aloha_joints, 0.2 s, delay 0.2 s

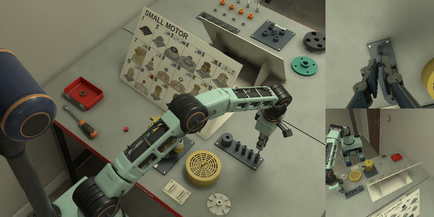R joints 8 59 -17 54 16 69 64, 667 -176 136, 0 0 -100, -100 -6 0, 9. Torso joints 428. Base. Camera -235 -498 1458, 45 42 -78, 69 -72 1
[0.136, 1.025, -0.299, 0.946, 0.271, 1.202, 1.117, 0.06, 0.428, 0.000, 0.000, 0.000]

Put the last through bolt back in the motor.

[0.136, 0.988, -0.305, 0.913, 0.263, 1.272, 1.124, 0.00, 0.428, 0.000, 0.000, 0.000]
